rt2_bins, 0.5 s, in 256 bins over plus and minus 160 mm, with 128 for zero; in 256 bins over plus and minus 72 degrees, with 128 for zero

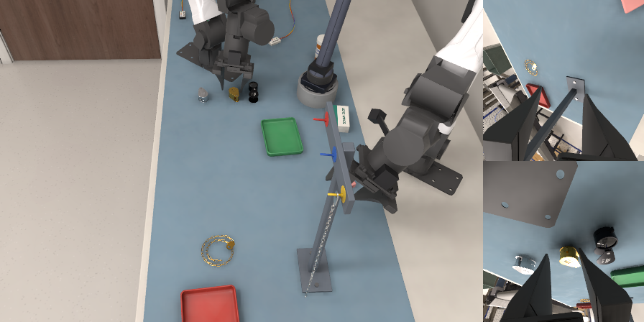R 124 -177 822, 38 14 -92, -51 86 -7, 44. L 308 222 930, 46 -34 -82, -23 85 -48, 62. Camera 837 363 1624, -51 -36 -78, -59 80 2

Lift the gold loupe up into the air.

0 128 128 126 129 128 128 106 128 128 128 128 128 128 44
